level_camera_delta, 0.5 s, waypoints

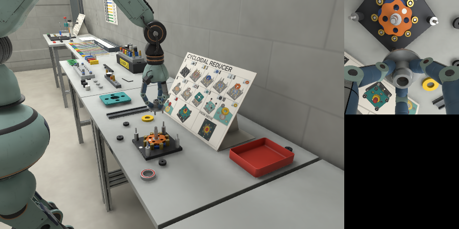R -57 360 876, 0 100 0, -71 0 71, 23, tips 0 -18 146, 17 10 146, -18 11 146. Base. Camera 1305, 0 42 91, 100 0 0

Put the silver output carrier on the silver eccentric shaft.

R498533438500505500485t500515492i481489489m521488488 B500500500
